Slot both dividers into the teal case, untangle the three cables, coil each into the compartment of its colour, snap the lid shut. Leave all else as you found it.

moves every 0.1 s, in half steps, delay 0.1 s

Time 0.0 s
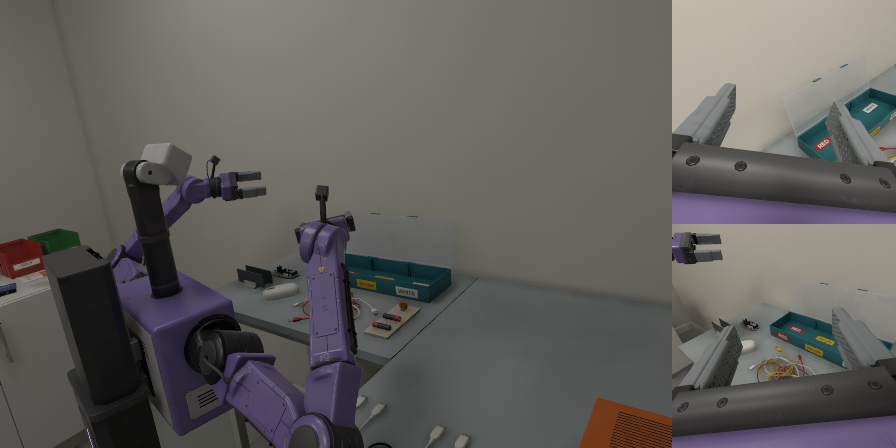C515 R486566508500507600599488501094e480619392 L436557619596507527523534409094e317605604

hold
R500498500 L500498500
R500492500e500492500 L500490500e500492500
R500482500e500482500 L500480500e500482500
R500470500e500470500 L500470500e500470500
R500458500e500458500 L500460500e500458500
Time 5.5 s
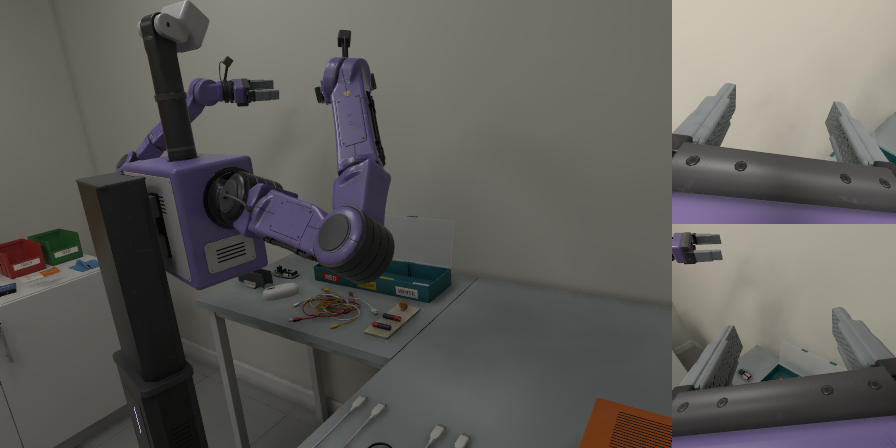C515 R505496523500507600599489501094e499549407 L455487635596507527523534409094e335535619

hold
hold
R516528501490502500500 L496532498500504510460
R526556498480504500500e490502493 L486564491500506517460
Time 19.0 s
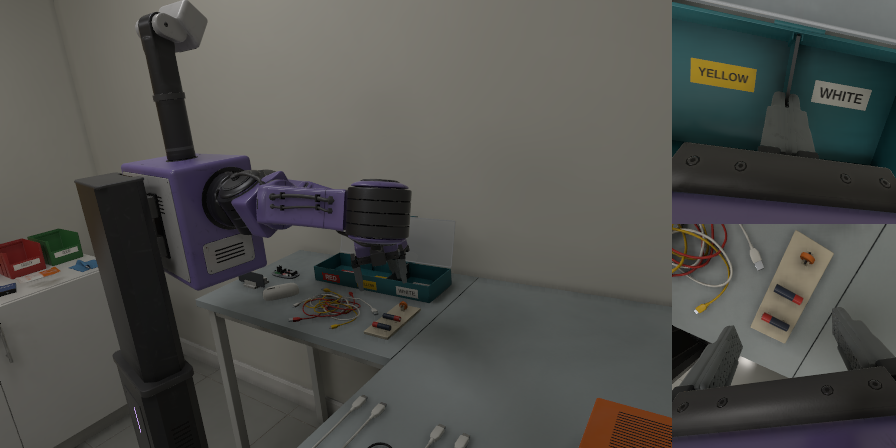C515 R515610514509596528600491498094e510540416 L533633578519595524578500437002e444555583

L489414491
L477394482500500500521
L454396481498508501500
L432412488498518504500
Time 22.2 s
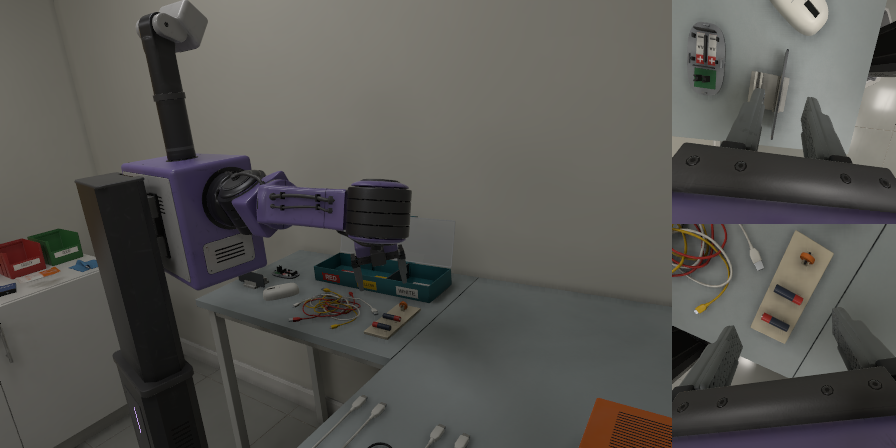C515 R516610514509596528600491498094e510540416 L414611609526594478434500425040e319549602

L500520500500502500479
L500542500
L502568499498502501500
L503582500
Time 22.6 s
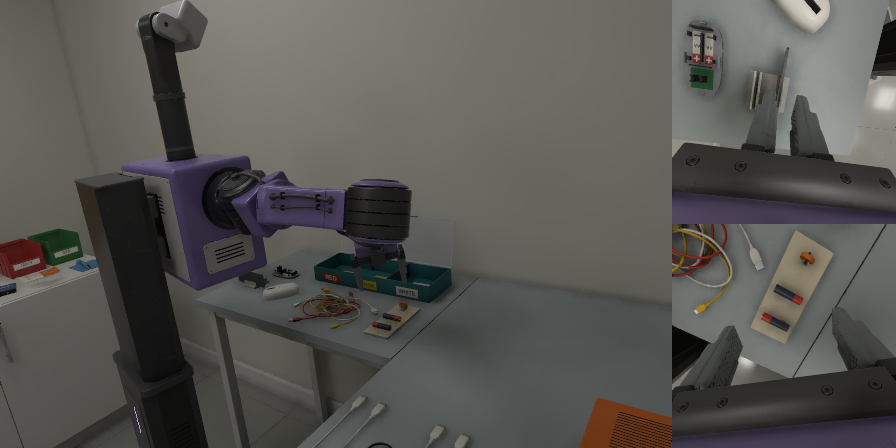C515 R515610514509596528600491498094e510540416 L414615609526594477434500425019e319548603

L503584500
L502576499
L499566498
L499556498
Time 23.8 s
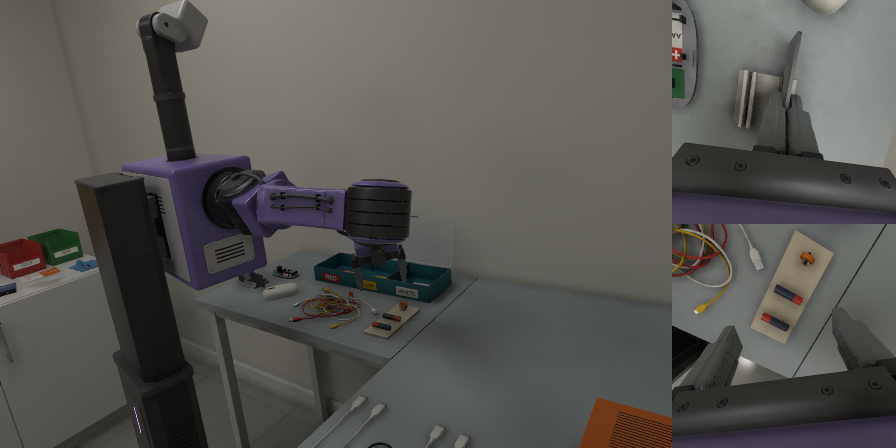C515 R515610514509596528600491498094e510540416 L414634609525594477434499425006e325547610

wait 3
L500478500
L500454500
L506422501
L511404502
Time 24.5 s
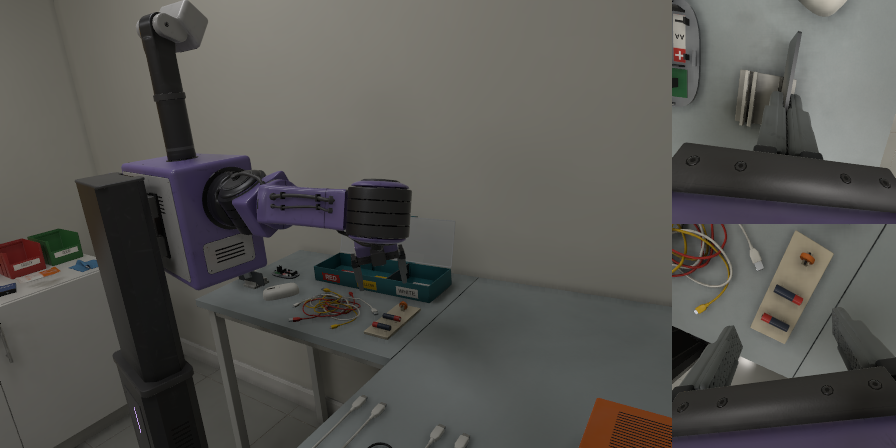C515 R516610514509596528600491498094e510540416 L414631609525594477434499425006e324548609

L520410503500494500500
L528430504500484500500
L536452506500470500500
L543468508500460500500
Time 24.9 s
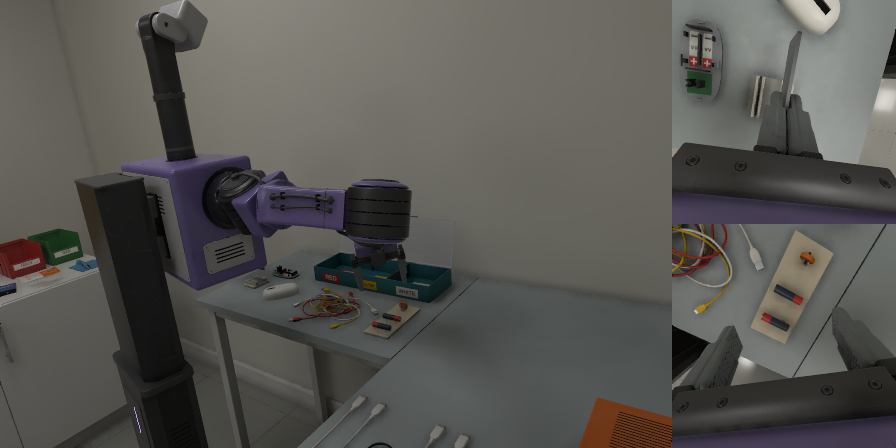C515 R515610514509596528600491498094e510540416 L417618609526594478436500423006e322548607

L549478509500454500500
L553486511500450500500
L558492512500448500500
L559494514502448499500
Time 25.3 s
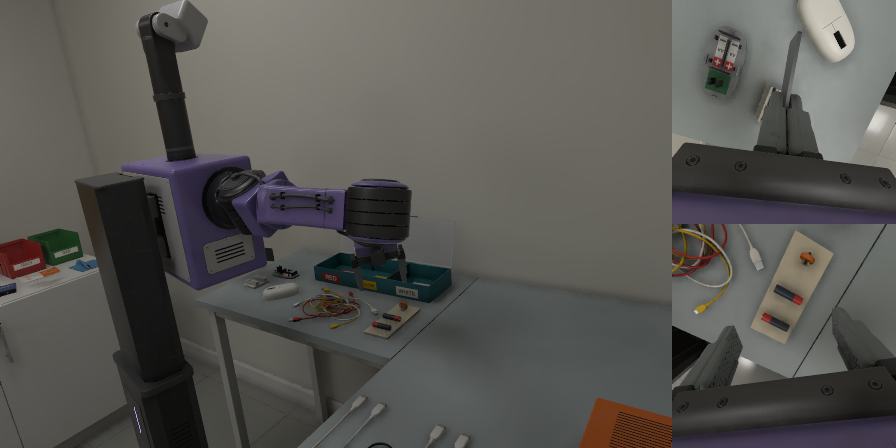C515 R515610514509596528600491498094e510540416 L424613611530594484455499411006e325547610

L561496513502448499500
L561496513502448499500
L561496513499448498500
L561496513499448498500
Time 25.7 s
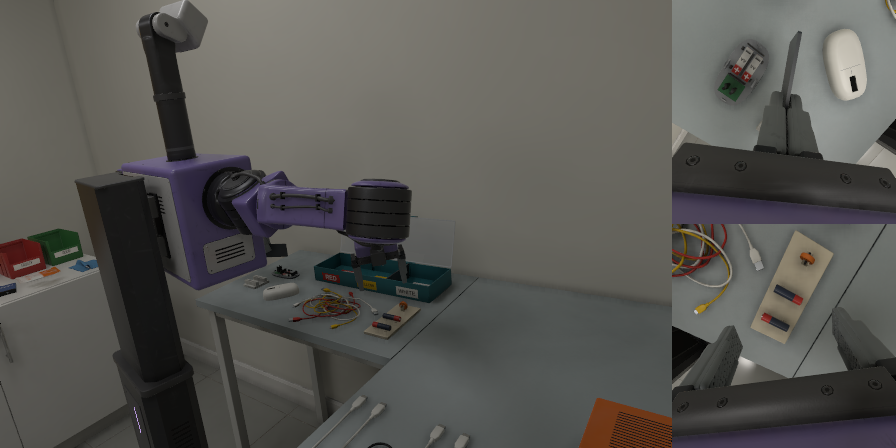C515 R515610514509596528600491498094e510540416 L433613613533594493481500402006e333544617

L561496513499448498500
L561496513500448500500
L559496514500448500500
L559498514502448499500
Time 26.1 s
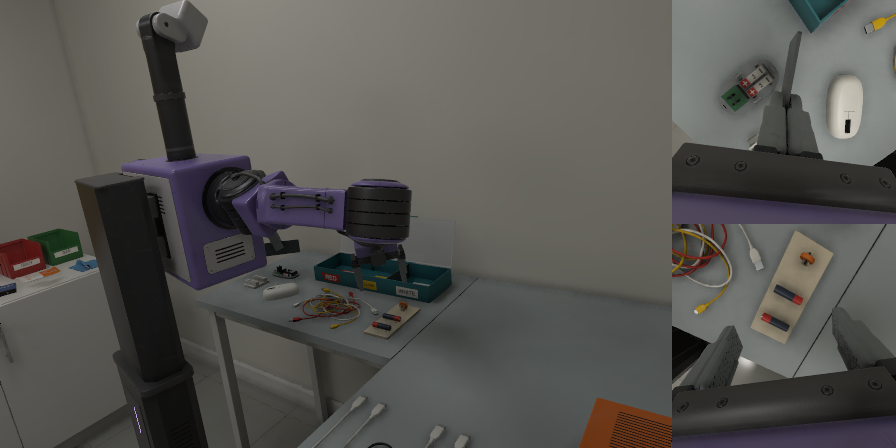C515 R515610514509596528600491498094e510540416 L443612615534594502509499400006e344539624

L558498512502448499500
L558496512502448499500
L558496512500448500500e587486521
L558496512500448500500
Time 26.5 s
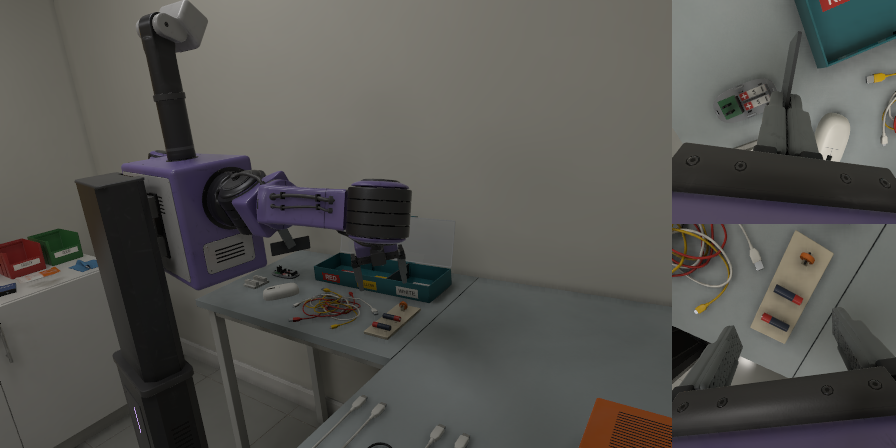C515 R516610514509596528600491498094e510540416 L452612617532594512536500407006e357535629

L557496508500448500500
L558498505500448500500
L556498502500448500500
L556498496502450499500
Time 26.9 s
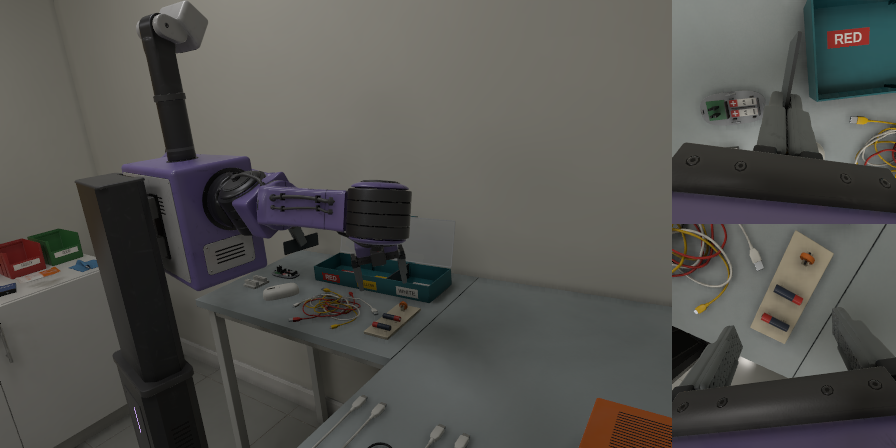C515 R516610514509596528600491498094e510540416 L461612618527594520560500420006e370533631

L568500485502462499500
L583500474
L600504457500490500500
L614504442
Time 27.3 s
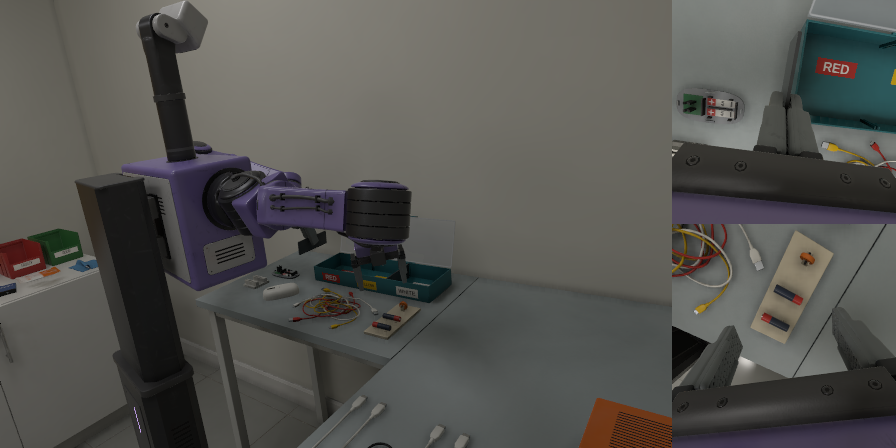C515 R515610514509596528600491498094e510540416 L471612617521594526576501435006e385532631

L620508427
L622508423
L618516427
L610524437
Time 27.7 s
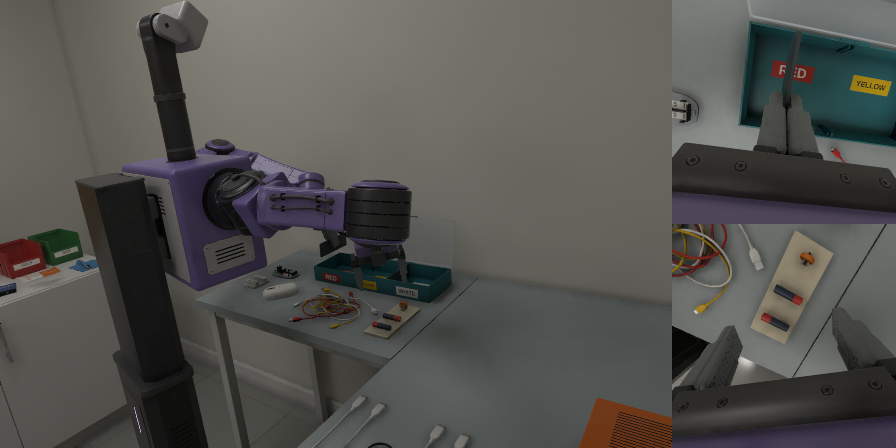C515 R516610514509596528600491498094e510540416 L489613607520594526578501437006e405533626

L585542458
L562550480
L535542497500500497500
L517526503
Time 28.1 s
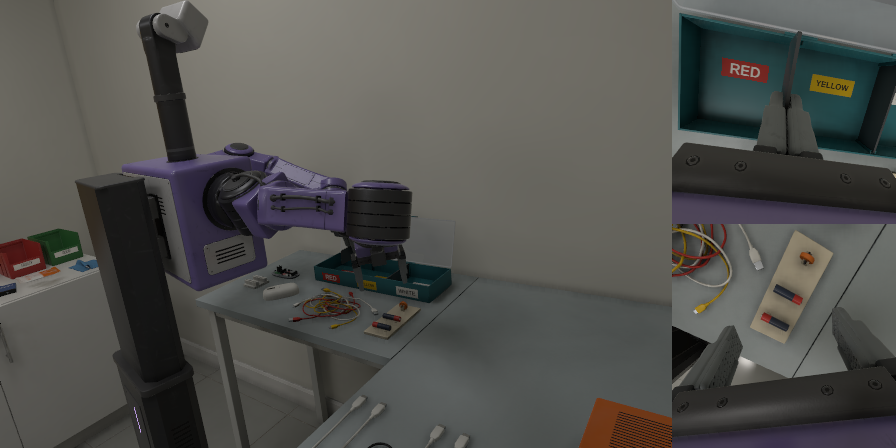C515 R516610514509596528600491498094e510540416 L503618599520594526578501437006e420537618

hold
hold
hold
hold
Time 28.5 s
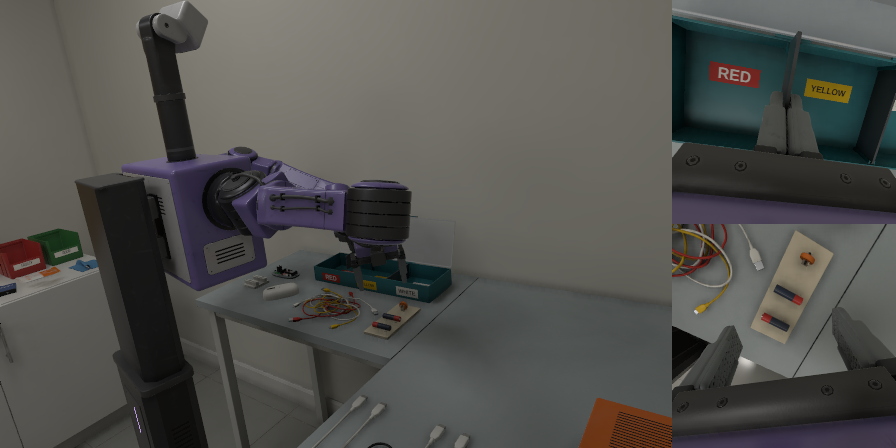C515 R516610514509596528600491498094e510540416 L505621599521594526578500437006e422540616

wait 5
L500502500
L500506500498500497500
L501510502495500496500
L501514502494500495500
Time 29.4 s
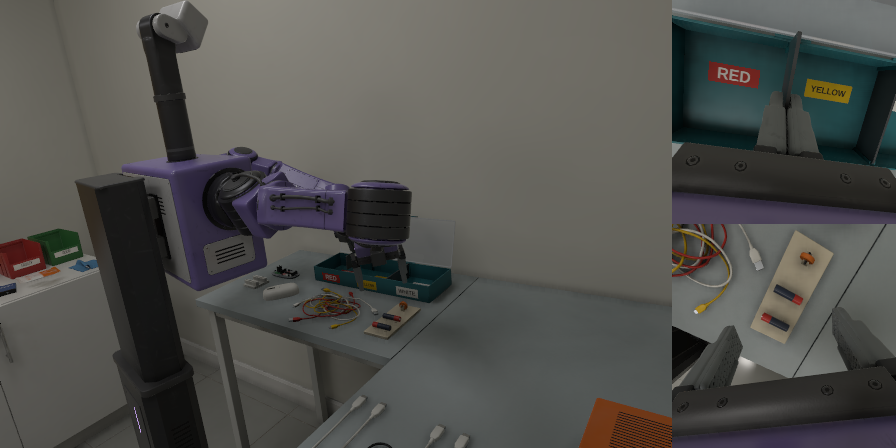C515 R516610514509596528600491498094e510540416 L506622599522594526578499437006e422540617

L501516502494500495500
L501516502
L500516500
L500514500
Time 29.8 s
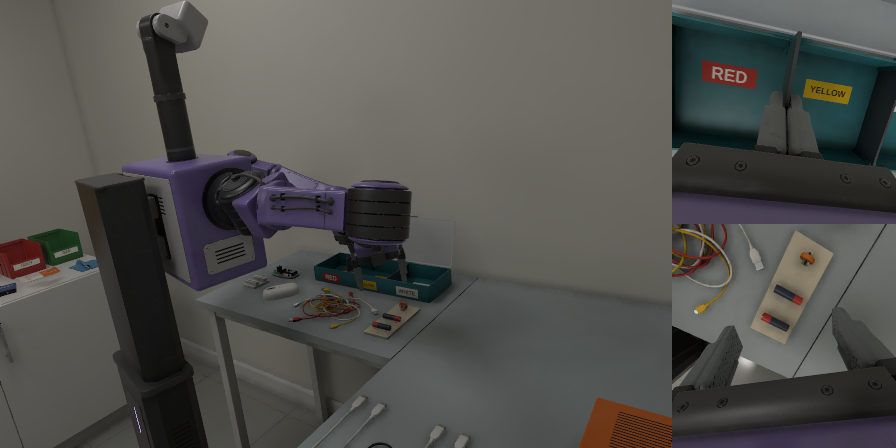C515 R516610514509596528600491498094e510540416 L506624600524594523578496437006e420542618

L500516500
L500516500
L500516500
L500516500
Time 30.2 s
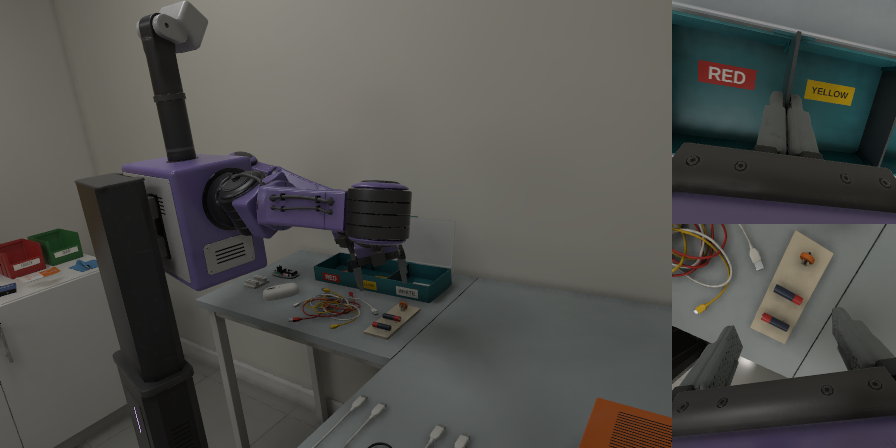C515 R516610514509596528600491498094e510540416 L506626600524594523578495437006e421543617

L500516500
L500516500
L500516500
L500516500
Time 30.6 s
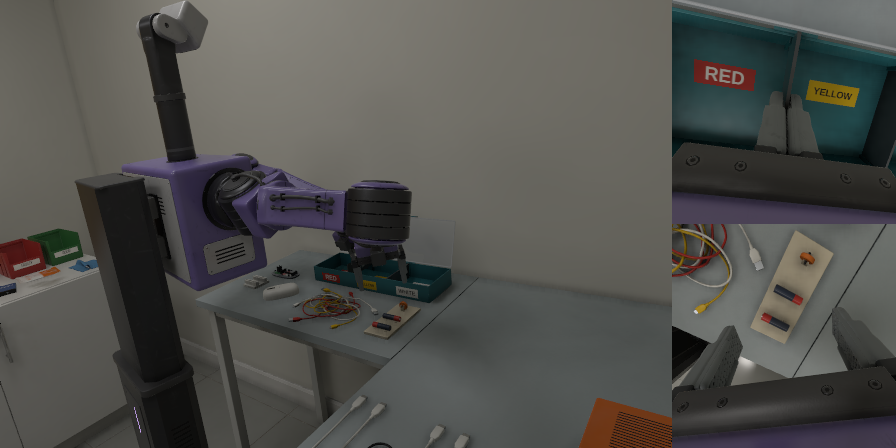C515 R516610514509596528600491498094e510540416 L506629600524594523578495437006e421545617

L500516500
L500516500
L499516498
L499514498
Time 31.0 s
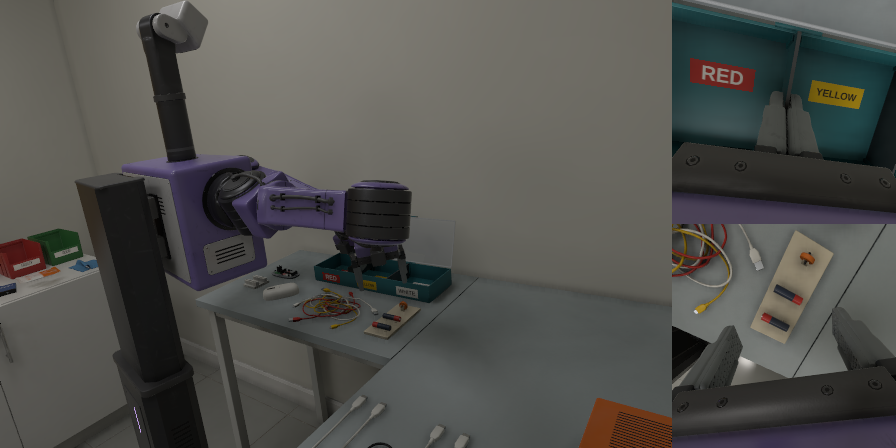C515 R516610514509596528600491498094e510540416 L506632600524594523578495437006e421546617

L500514500
L500516500
L500514500
L500510500
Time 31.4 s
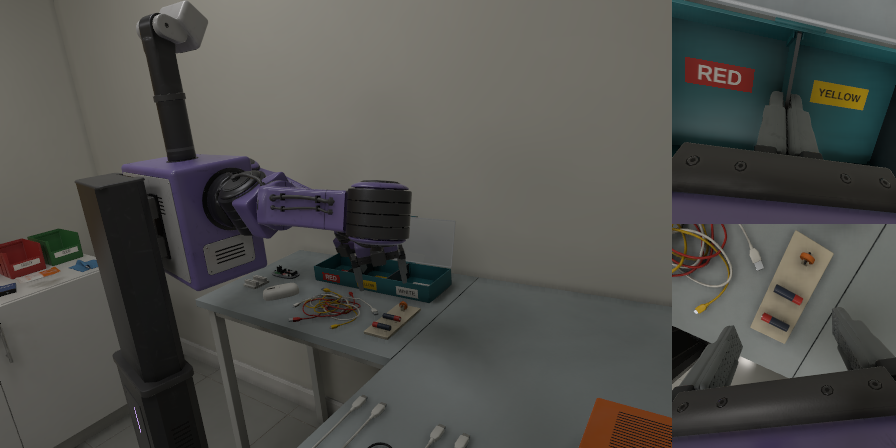C515 R516610514509596528600491498094e510540416 L506634600524594523578495437006e422548616

hold
hold
L500502500500500500513
hold
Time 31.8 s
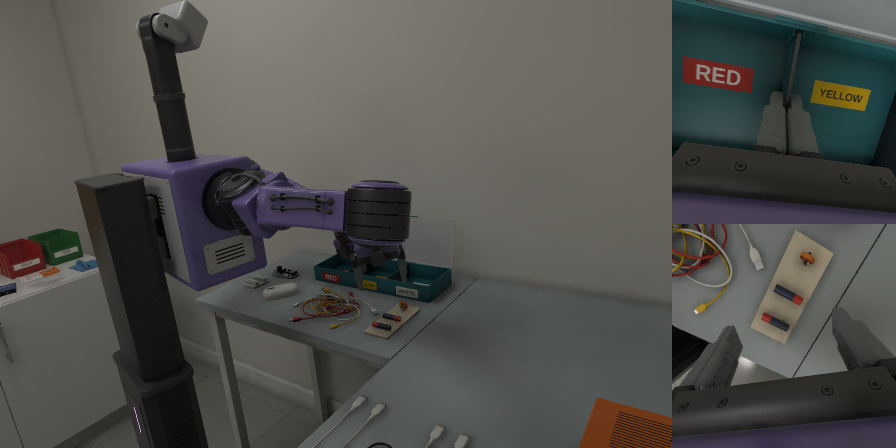C515 R515610514509596528600491498094e510540416 L506635600524594523578495437006e422548616

hold
hold
L500498500
L500476500
L498448501
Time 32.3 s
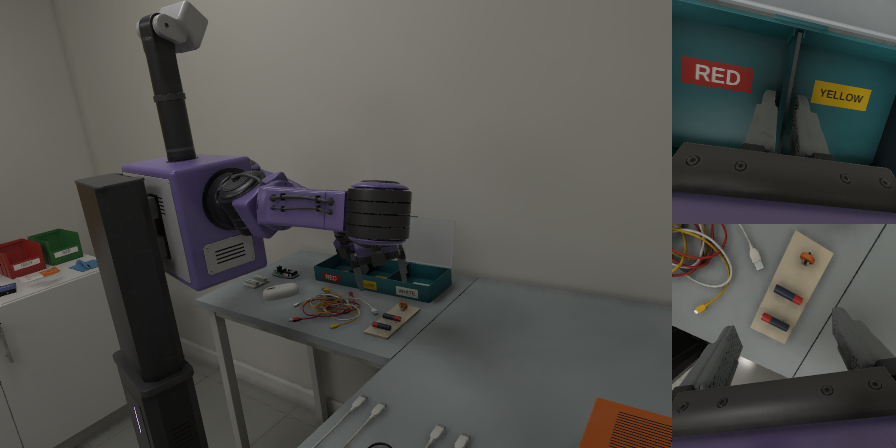C515 R516610514509596528600491498094e510540416 L506635600524594523578495437019e422548616

L490418490
R498500501 L478400474500502500540
R491508514504500502500 L457410445500506500540
R481518531511500505500 L440436417503512500540
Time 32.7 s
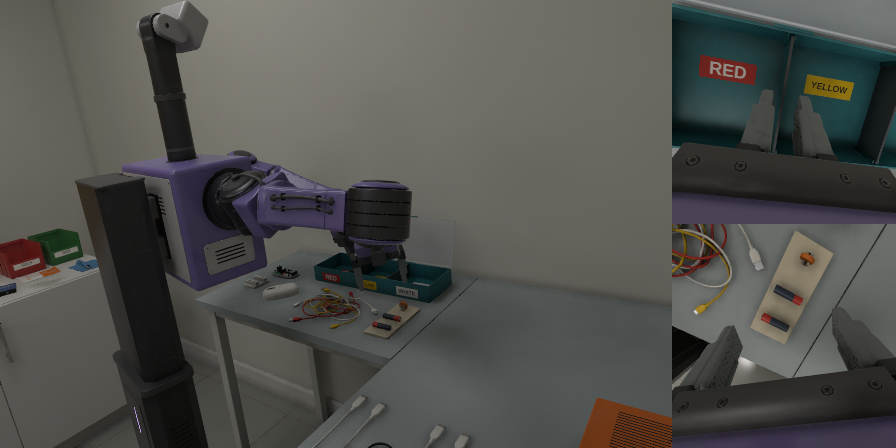C515 R516610514509596528600492498094e510540416 L504623598525594523577495437040e420542618

R466534555517500507500 L424468395504518502539
R454544573523498511500 L417490385504522502500e497484500
R452548577524498512500 L412504379506522501500
R456542572523498511500 L411508377506524501500
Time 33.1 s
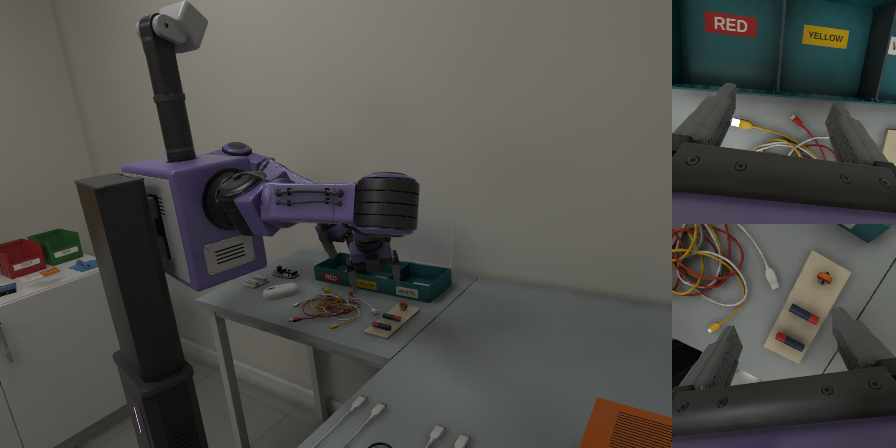C515 R511615522505593536600495498094e514539421 L493617582527594523571497430094e418536619

R468528551516498508500 L411510377506524501500
R481516529 L411510377504524502500
L420510390503522500500
L433508408503518500500
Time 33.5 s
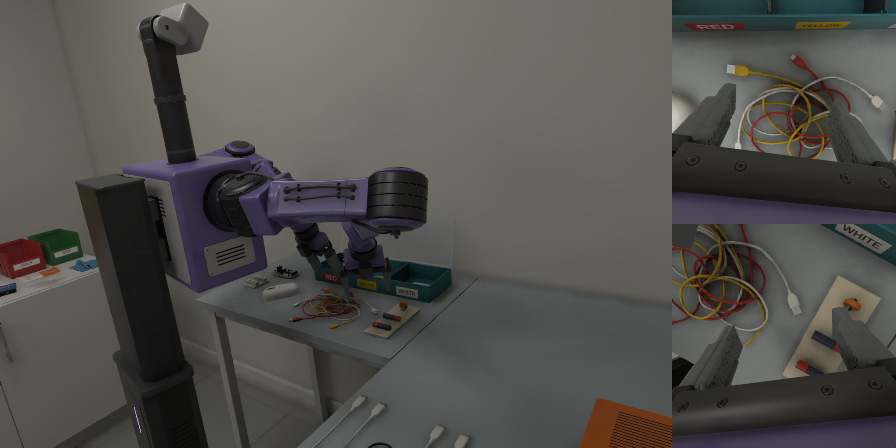C515 R506620530501590543600500499094e518539429 L479618563530593522562499421094e421535617

L454506437
hold
hold
L496500495500502500500
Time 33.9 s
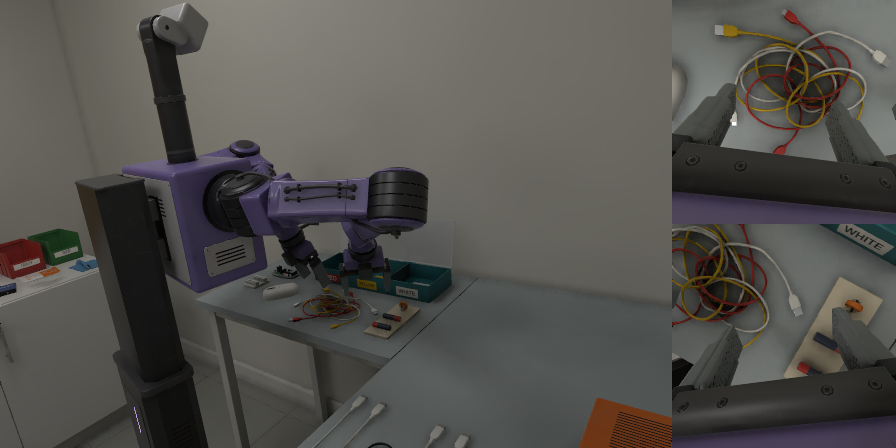C515 R506620530501590544600500499094e519539429 L472619554531593521557500418094e425535613

hold
hold
hold
B497500500
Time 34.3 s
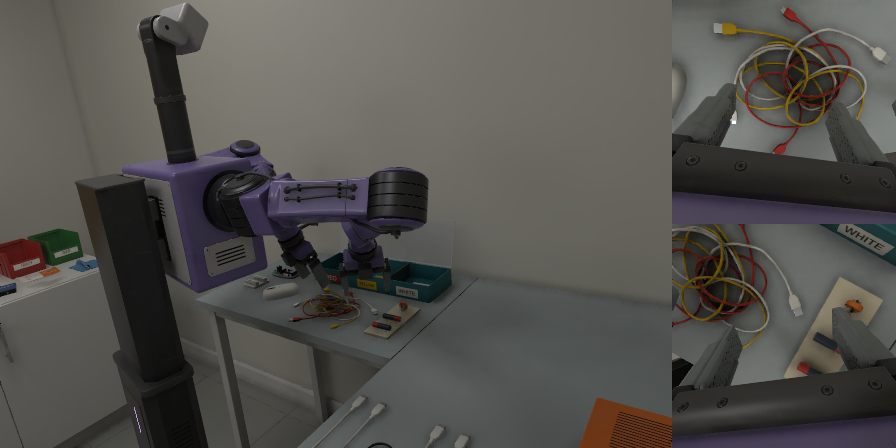C515 R506620530501590544600500499094e519539429 L472619553531593521556500417094e426535613

B486500500
B471500500
B457500500
B449500501
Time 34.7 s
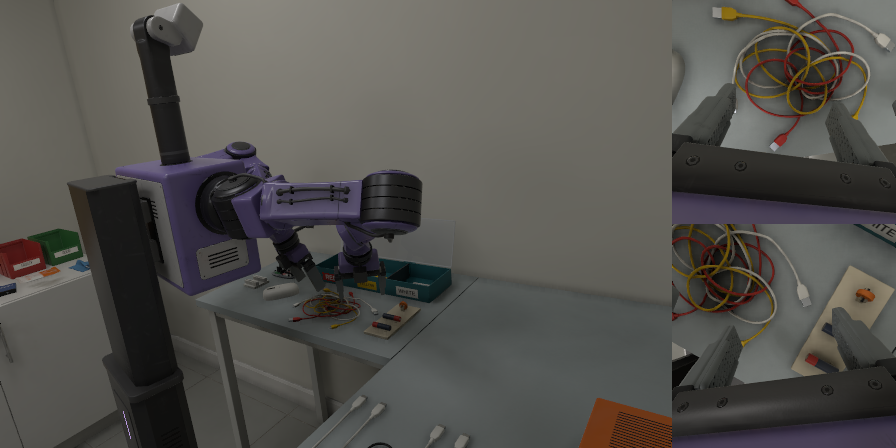C515 R501621526500590543600500499094e514539426 L467620549531593521556500417094e421535609

B450500501
B460500501
B476500500
hold
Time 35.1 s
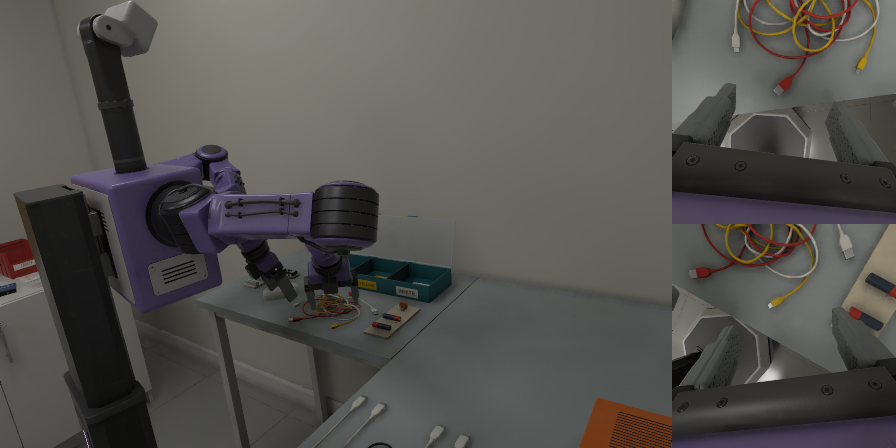C515 R484620512501590544600499499094e499539413 L450619536532592521556500417094e405535597

hold
L504504505
hold
hold
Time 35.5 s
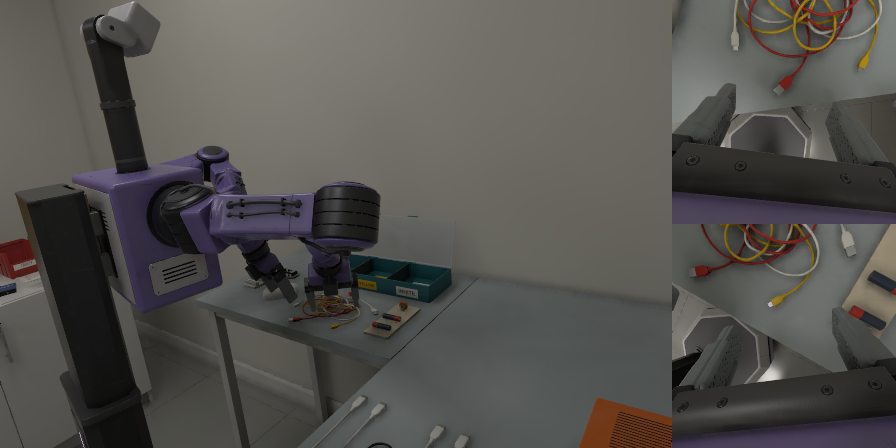C515 R485620513500590543600500499094e497539412 L451620536531593521556500417094e404535595

hold
hold
hold
R498502521504486502460 L511502512500514497460
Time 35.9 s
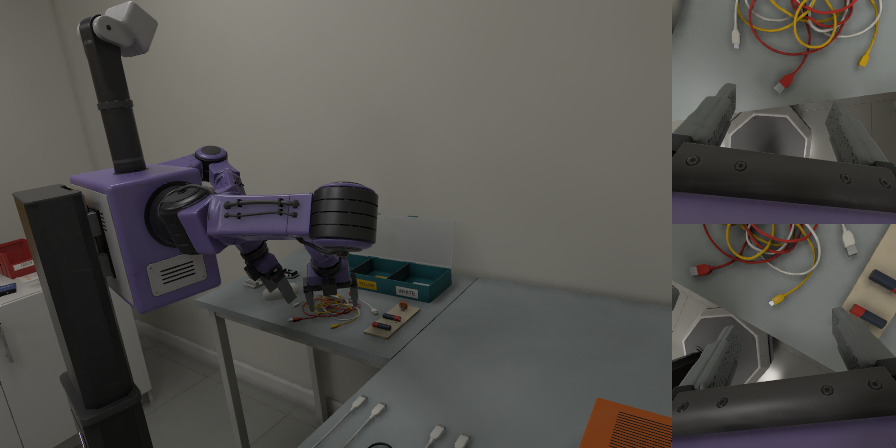C515 R484620513501590544600500499094e497539412 L451620536531593521556500417094e404535595

R495504541508472504460 L521504522499528496460
R492506560511460505460 L531508532500540493460
R492508570514454505478 L535510539500546493481
R492508575516452505500 L538510542500548493500
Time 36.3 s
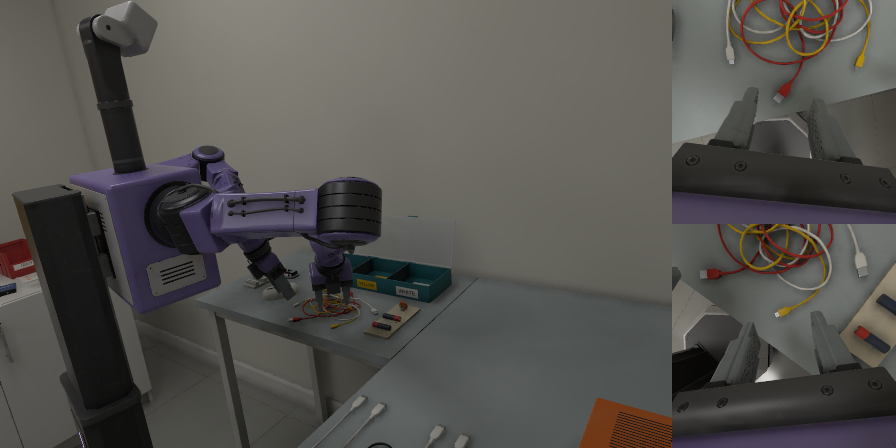C515 R484621518493588546599501513043e499539416 L454620539536592516544499410042e401535598

R492506575517450507500 L538508539501548492500
R493506572517450507500 L537508537501548492500
R493506572516450505500 L537508537501548492500
R492508570516450505500 L537510540500548493500
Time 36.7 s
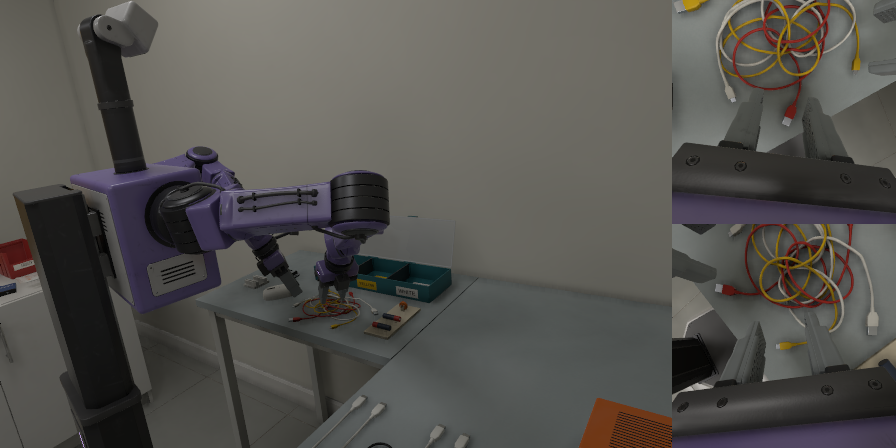C515 R483622530477584549592503539042e503538427 L460622545542590506519498402042e394535603

R492508570515450507500 L537510540499550491500
R491508569515452507500 L535508539499550491500
R491506563515456507500 L535510539499550491500
R491504546512468506500 L534508537500548493500
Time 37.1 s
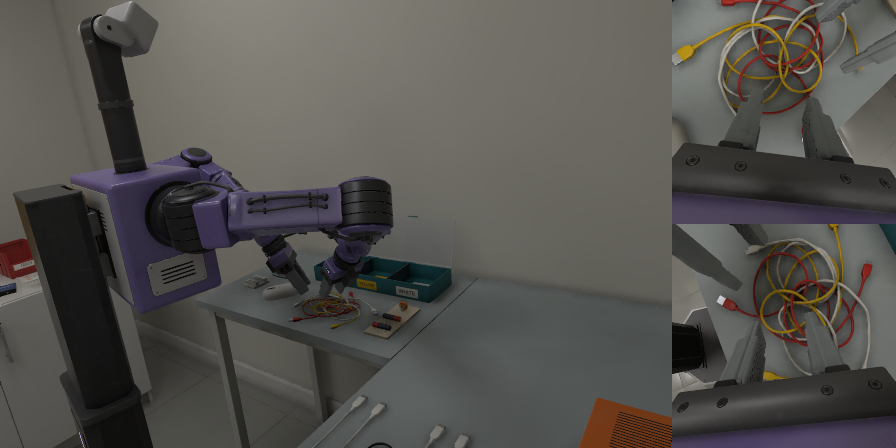C515 R482624541461579547579502562042e506543438 L465623551546589494493497400042e388535606

R494500526 L534508537500548493500
L533508538501548492500
L533508538500548490500
R500500500502498499500 L534508537500548490500
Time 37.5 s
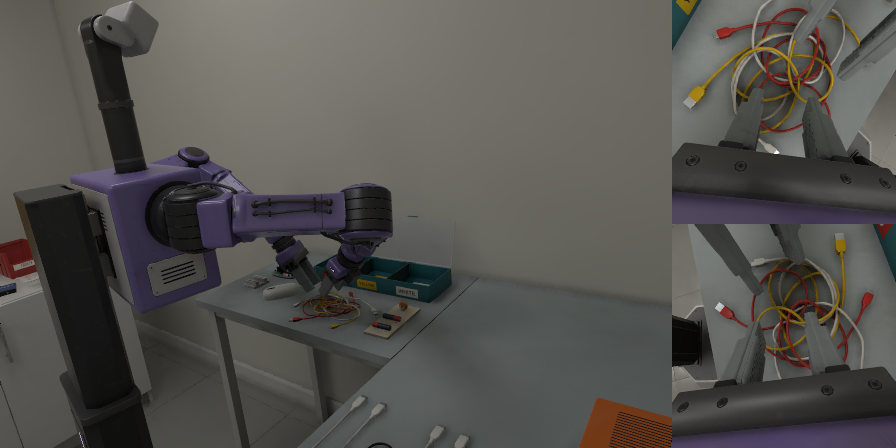C515 R481624545455577546571501570042e506547444 L471625557546587482467498406042e386535607

L531508536500546490500
L524506527500534493500
hold
hold
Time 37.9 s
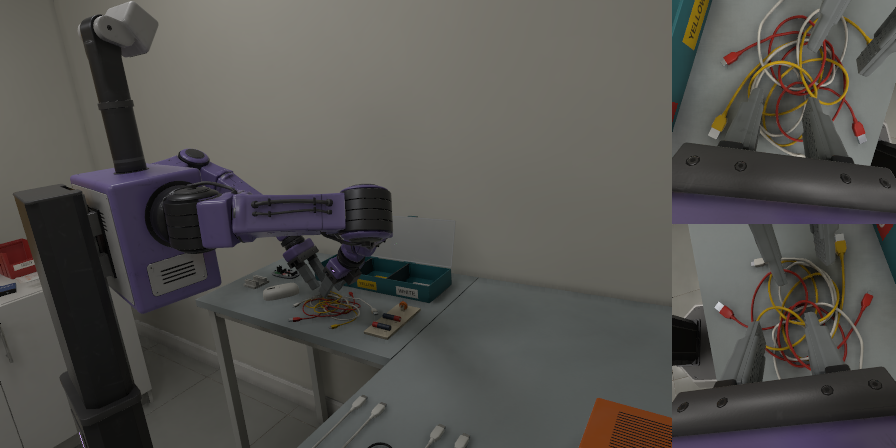C515 R481624545455577546571500570042e506547444 L475626562545585472447500415042e385536608

hold
hold
hold
hold
R497514502500500500471 L502516499500500500472
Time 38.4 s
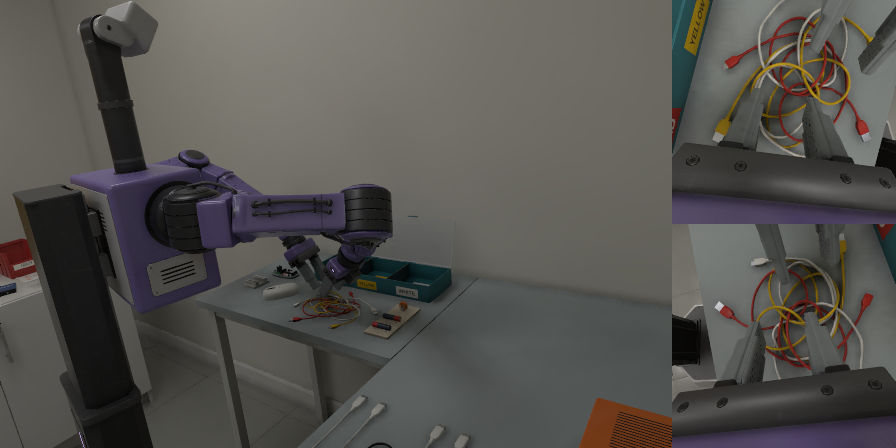C515 R481624545455577546571500571042e506547444 L476626562544585471445500416042e385537608

R494530505 L502530496
R492542506 L504542495
R492544506 L505544496
R494542505 L505542496
